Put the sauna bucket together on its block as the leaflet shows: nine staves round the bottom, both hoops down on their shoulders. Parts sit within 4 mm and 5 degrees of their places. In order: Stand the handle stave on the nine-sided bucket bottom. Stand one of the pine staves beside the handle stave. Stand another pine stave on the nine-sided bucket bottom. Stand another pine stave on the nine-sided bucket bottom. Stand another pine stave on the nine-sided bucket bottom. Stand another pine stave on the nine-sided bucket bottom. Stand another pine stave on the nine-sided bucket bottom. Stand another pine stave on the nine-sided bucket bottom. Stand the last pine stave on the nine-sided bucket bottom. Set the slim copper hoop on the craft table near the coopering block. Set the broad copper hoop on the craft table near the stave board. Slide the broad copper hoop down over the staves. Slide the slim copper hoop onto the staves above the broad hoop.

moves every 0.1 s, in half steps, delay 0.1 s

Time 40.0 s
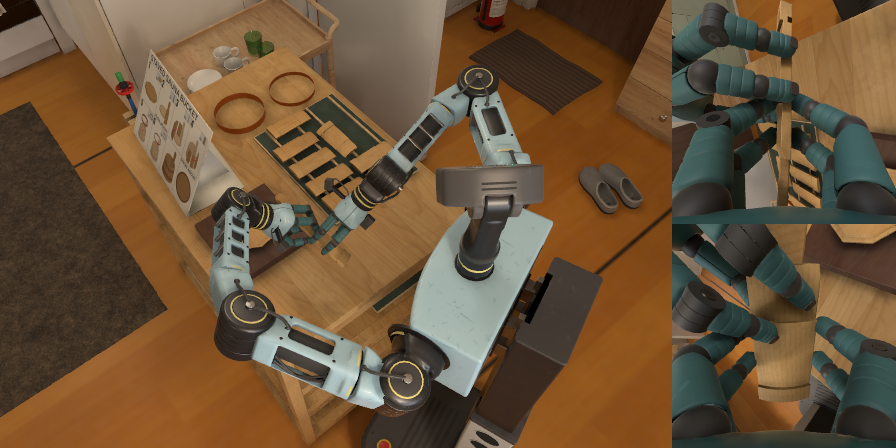C556 R477775427435573477527550582050t519467631i519533631m481534631r481466631e568726492 L470771431569570520435572476007t519511630i519488631m481490631r481511631e449717347

hold
hold
hold
hold
hold
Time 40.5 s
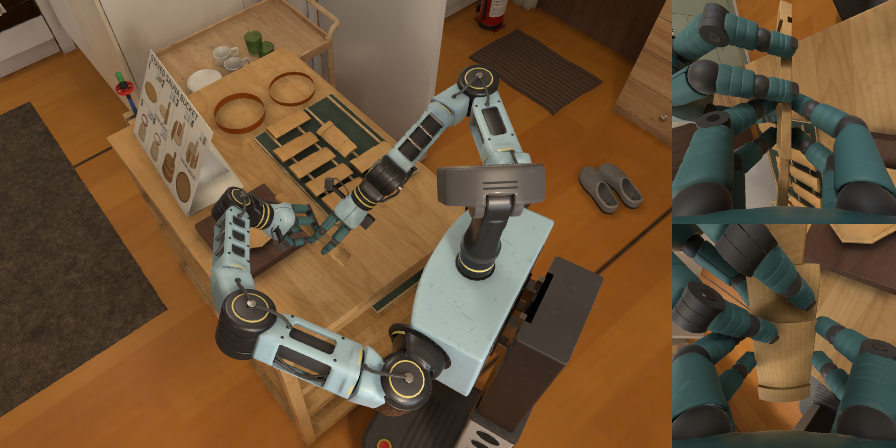C556 R477775428436573477528550582050t519467631i519533631m481534631r481466631e568726492 L470771431569570520435572476007t519511630i519488631m481490631r481511631e449717347

Le494520498
Le488546493
L501500496e483572489
Le484590492
Le491594496
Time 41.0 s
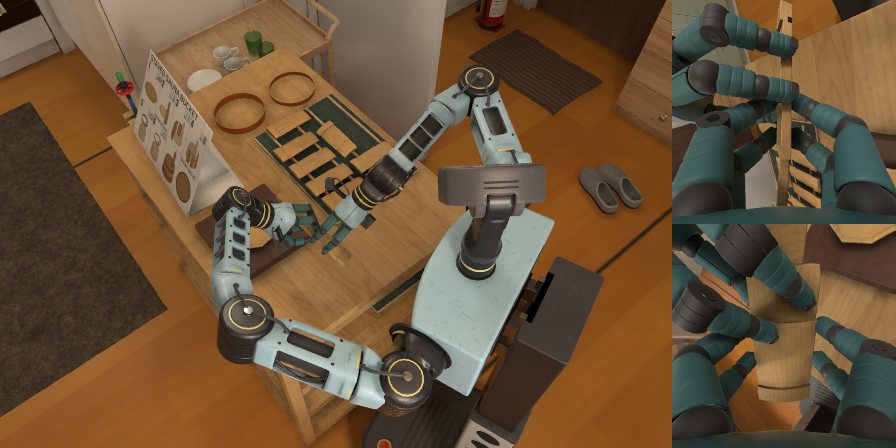C556 R477775428436573477528550582050t519467631i519533631m481534631r481466631e568726492 L470771431569570520434571476007t519511630i519488631m481490631r481511631e447722346

Re498498499 L501500498e497596501
Le504602506
Rm500494499 Le511610515
Rt500502500m500495499 Le520602521
R501498498t500501500i500498500m500498500r500502500 L499498497e521578519
